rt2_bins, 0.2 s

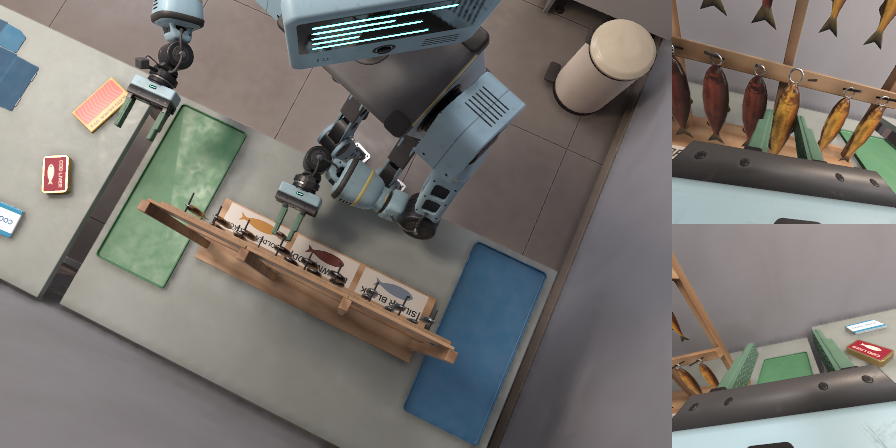R 538 -333 252, 93 35 0, 35 -93 -1, 77. L 456 80 142, 93 36 -1, 36 -93 0, 30. Base. Camera 520 329 1447, -13 -13 -98, -71 70 0

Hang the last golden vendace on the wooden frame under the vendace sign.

0 128 128 128 128 128 128 76 136 117 129 128 128 128 190 128 128 128
